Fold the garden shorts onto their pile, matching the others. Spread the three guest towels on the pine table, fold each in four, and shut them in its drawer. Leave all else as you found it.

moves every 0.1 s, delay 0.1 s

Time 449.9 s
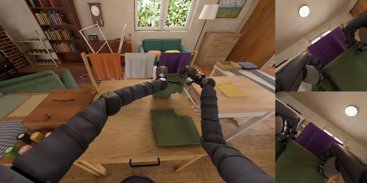C542 R586592406482568571487427567003t512531624i521549625m502549626r487549623l472588610e585609286 L551592406517568571487573433002t518466624i522448626m505450625r488453622l472451609e473568309 E500541

R481499508500497500500 L481500505500497500500 B499500483
R478499509500497500500 L479499505500496500500 B500500481
R477499510500497500500e487496509 L477499505500497500500e483497505 B500500480
R476499510501496500500e487496510 L476499505500497500500e481496505 B499500479
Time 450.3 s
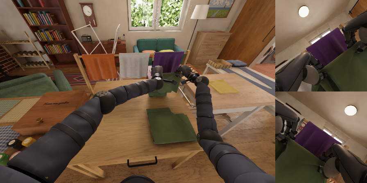C542 R577592411479568570484427566003t512531624i521549625m502549626r487549623l472588610e581608290 L542592408514568572491573432002t518466624i522448626m505450625r488453622l472451609e466568311 E500541

R473500510501496500500 L473499505500496500500 B499500478
R472498509500496500500 L472499505500496500500 B499500477
R471498510500496500500 L471499505500496501500 B499500477
R469500510500496500500 L470499504500495501500 B499500477
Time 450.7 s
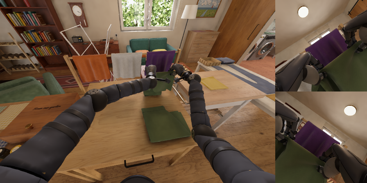C542 R565592415475568569479427565003t512531624i521549625m502549626r487549623l472588610e576605294 L529592411509568572494573432002t518466624i522448626m505450625r488453622l472451609e457568313 E500541

R468500510500495500500 L469499504500495500500e478499502 B499500476
R468499509500495500500 L469500504500496500500e478498502 B499500476
R468499508500496500500 L469499503501495500500e479498501 B499500477
R467499508501496500500 L469499502501495500500e480500501 B499500478
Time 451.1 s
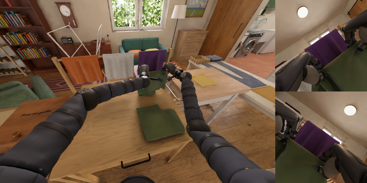C542 R550592420470569566475427564003t512531624i521549625m502549626r487549623l472588610e570601298 L515592412504568573499573432002t518466624i522448626m505450625r488453622l472451609e447568314 E500541

R467499507501495500500 L469499502500495500500e478499499 B499500478
R468499506500495501500 L469499501500496500500e479499500 B499500479
R470499506500496500500 L470499501500496500500e478499498 B499500480
R470499505500496500500 L472499500500496500500e481500498 B499500481
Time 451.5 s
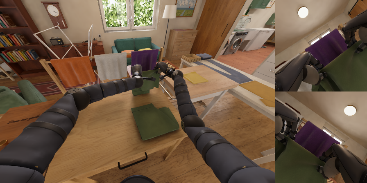C542 R536592423465568564470427561003t512531624i521549625m502549626r487549623l472588610e563597302 L502592413499568573504573432002t518466624i522448626m505450625r488453622l472451609e438567314 E500541

R471499504500496500500 L473499500500496500500e483501498 B499500483
R473499503500496500500 L474499499500496500500e483499498 B499500484
R475499503500497500500 L476500499500496500500 B499500486
R477499503500497500500 L479499499500497500500 B499500487
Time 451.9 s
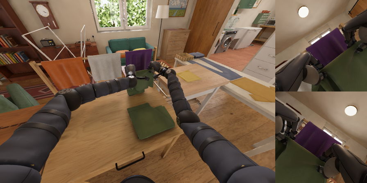C542 R524592425462568562467427560003t512531624i521549625m502549626r487549623l472588610e558592305 L490592413494568573508573432002t518466624i522448626m505450625r488453622l472451609e431567313 E500541

R479499502501497500500 L481499498500497500500 B500500490
R482499501501498500500 L483499498500497500500 B500500491
R485499501500498501500 L485499499500498500500 B500500494
R488499500 L488499499 B500500496
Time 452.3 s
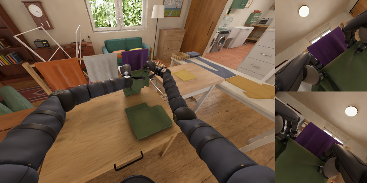C542 R516592426459568561465427558003t512531624i521549625m502549626r487549623l472588610e554588306 L482592413492568573511573433002t518466624i522448626m505450625r488453622l472451609e425568311 E500541

R490499500500499500500 L490499498500499500500 B500500498
R492500500500499500500 L493500498500499500500
R495499500500499500500 L495499499500499500500
R497499499 L497499499e498496500
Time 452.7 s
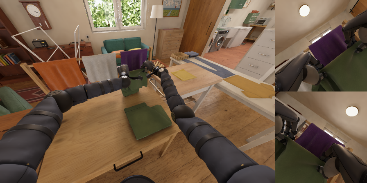C542 R512592426458568560464427558003t512531624i521549625m502549626r487549623l472588610e552587307 L479592413491568572512573433002t518466624i522448626m505450625r488453622l472451609e423568311 E500541

R498499499 L498499499
hold
hold
R500499500
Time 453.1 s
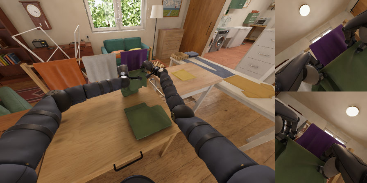C542 R511592426458568560464427558003t512531624i521549625m502549626r487549623l472588610e552587307 L478592413491568572512573433002t518466624i522448626m505450625r488453622l472451609e423567311 E500541

hold
hold
hold
hold
hold
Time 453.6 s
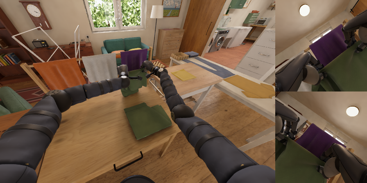C542 R511592426458568560464427558003t512531624i521549625m502549626r487549623l472588610e552586307 L478592413491568572512573433002t518466624i522448626m505450625r488453622l472451609e423567311 E500541

hold
R508508484e514527487 L507508483
R515517467501500501500e525551474 L514517467501500500500
R518521459501500501500e533551468 L517520460
R518518460501500501500e540538469 L517518461502500500500
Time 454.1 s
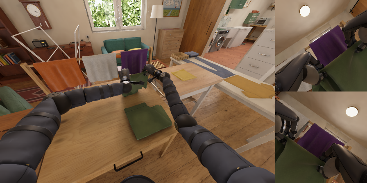C542 R517598415458568561464426557003t512531624i521549625m502549626r487549623l472588610e561603298 L483598401491568573512574433002t518466624i522448626m505450625r488453622l472451609e421571309 E500541

R516520462e542529470 L516520463
R514522463e534526469 L515521464
R514521463 L514521465
R515519463 L514520464
